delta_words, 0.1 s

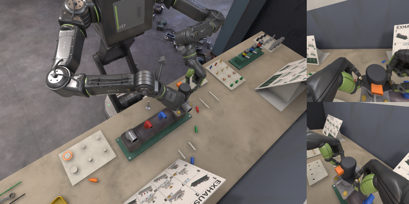R 133 609 396, 18 90 41, 91 1 -42, 2, tips 18 34 124, 16 57 125, 7 43 71, -10 40 63, -21 39 57. L 211 608 458, -18 90 -40, -91 1 42, 1, tips 14 -35 124, 17 -58 125, 7 -44 65, -10 -41 57, -21 -41 52. Base. Camera 821, 5 85 53, 100 -6 0

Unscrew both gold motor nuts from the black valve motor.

R up 1 near 2 ccw 1 open 4t501498500i500506501m500500501r500500501l500500502 L near 1 ccw 1 open 2t500502500i500497500m500500501r500501501l500501501 B500500500
